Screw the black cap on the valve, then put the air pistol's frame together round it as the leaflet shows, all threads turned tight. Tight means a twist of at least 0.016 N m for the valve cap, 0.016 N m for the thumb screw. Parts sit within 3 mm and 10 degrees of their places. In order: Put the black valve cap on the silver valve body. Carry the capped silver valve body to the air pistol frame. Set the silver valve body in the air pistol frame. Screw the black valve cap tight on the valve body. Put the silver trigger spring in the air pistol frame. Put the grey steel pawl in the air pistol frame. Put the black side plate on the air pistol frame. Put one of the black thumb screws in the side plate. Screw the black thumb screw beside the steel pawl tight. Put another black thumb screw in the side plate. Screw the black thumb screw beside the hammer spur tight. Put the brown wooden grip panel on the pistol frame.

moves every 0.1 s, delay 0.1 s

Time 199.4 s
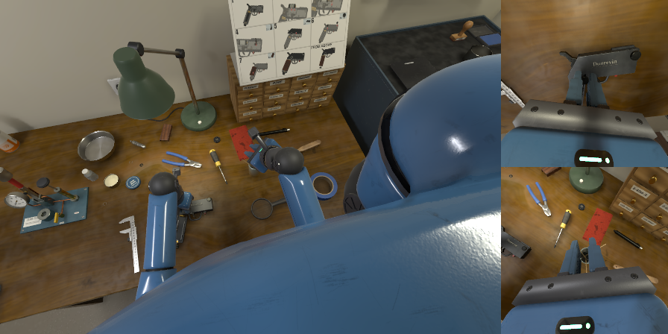C563 R501668351459571557561474575019e551647245 L440708312500600500599500485015e446650232 E471563

hold
hold
L500500500
L500497500
L500495500
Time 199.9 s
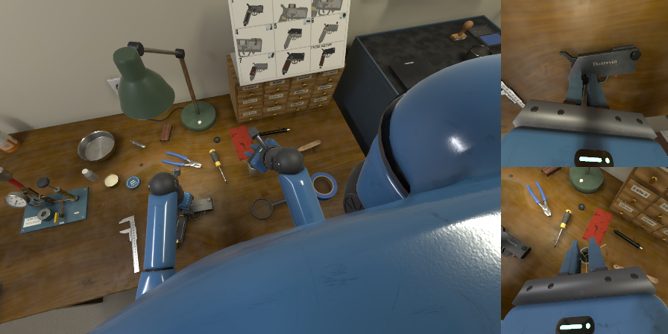C563 R501668351460571557561475575019e551647245 L440707312500600500599500485015e446650232 E471563

L500495500
L500496500
L500495500
L500488500
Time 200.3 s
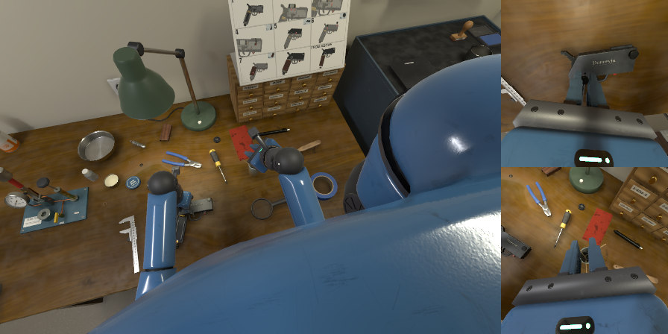C563 R501668351459571557561474575019e551647245 L440705312500600500599500485015e446650232 E471563

L500480500
L500472500
L501470499
L501489499
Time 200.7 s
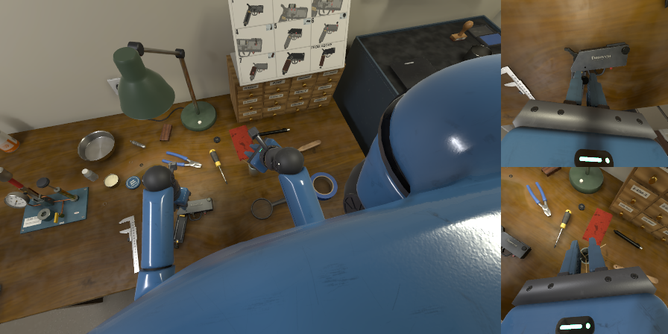C563 R501668351459571557561474575019e551647245 L441694312500600501599500485015e446650233 E471563

L501512499
L501520499
L500516500
L500508500
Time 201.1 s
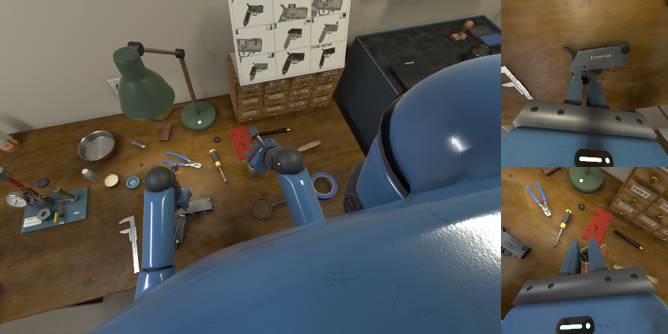C563 R501668351460571557561474575019e551647245 L441699312500600500599500485015e446650233 E471563

L500503500
hold
hold
L500504500
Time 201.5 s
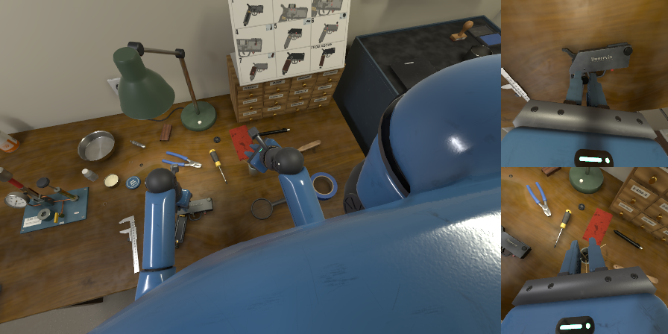C563 R501668351459571557561474575019e551647245 L441701312500600500599500485015e446650232 E471563

L501509500
L501511500
L501511500
L500508500
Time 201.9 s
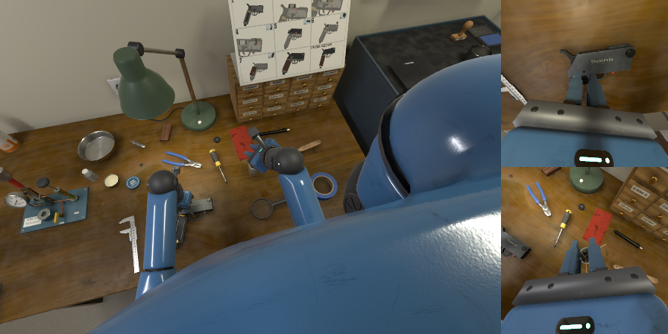C563 R501668351460571557561474575019e551647245 L441706312500600500599500485015e446650232 E471563

L500505500
L500503500
L500503500
L500503500
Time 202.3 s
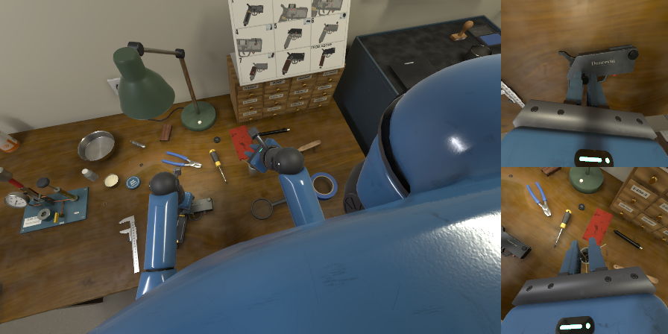C563 R501668351460571557561474575019e551647245 L441708312500600500599500485015e446650232 E471563

L500502500
L500502500
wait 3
L500502499
hold
L500502498
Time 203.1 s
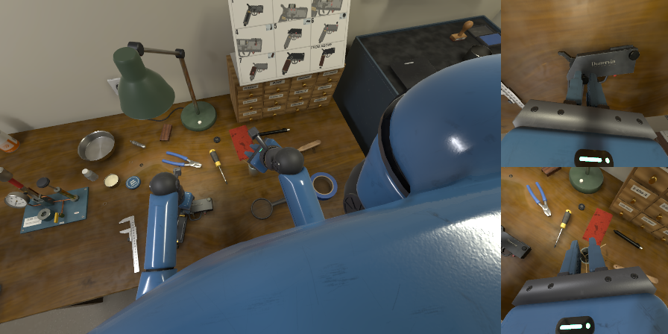C563 R501668351459571557561474575019e551647245 L441708312500600500599500485015e446650232 E471563

hold
L500502497
hold
L500502497
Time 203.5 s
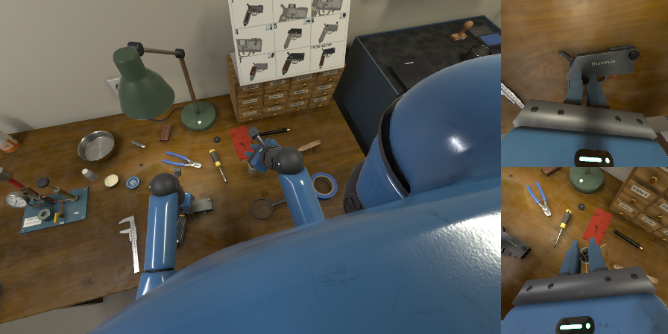C563 R501668351459571557561475575019e551647245 L441708312500600501599500485015e446650231 E471563

hold
hold
L500502497499500500508
hold
